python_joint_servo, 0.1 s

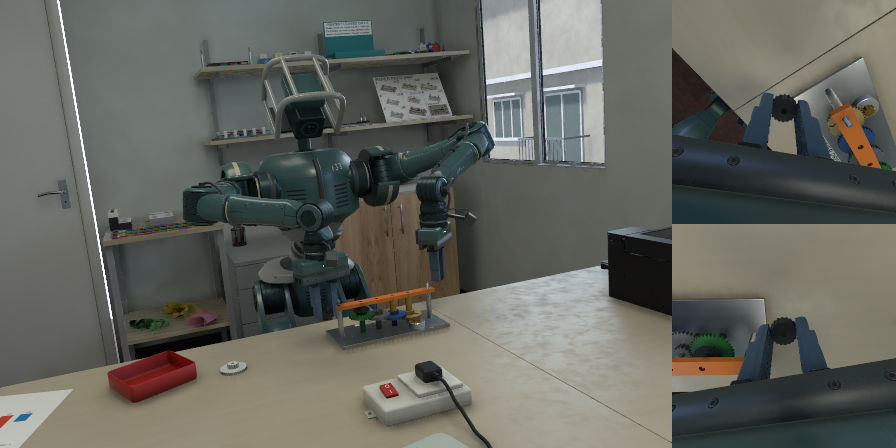R joints 94 25 -98 72 -84 85 -146, 556 -136 841, -1 0 -100, 22 -98 0, 25. L joints 113 40 -121 104 104 -71 101, 456 184 846, 0 0 -100, 69 -72 0, 24. Torso joints 285. Base. Camera 1726 -459 1233, -94 29 -17, 31 94 -10
right.servo_j([1.633, 0.429, -1.714, 1.256, -1.473, 1.485, -2.545])
right.gripper.move(0.025)
left.servo_j([1.964, 0.691, -2.106, 1.810, 1.809, -1.238, 1.762])
left.gripper.move(0.024)
torso.move(0.285)
base.move(0.000, 0.000, 0.000)

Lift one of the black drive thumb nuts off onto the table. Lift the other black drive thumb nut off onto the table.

right.servo_j([1.571, 0.398, -1.734, 1.082, -1.494, 1.436, -2.561])
right.gripper.move(0.019)
left.servo_j([1.928, 0.805, -2.148, 1.912, 1.716, -1.196, 1.360])
left.gripper.move(0.019)
torso.move(0.284)
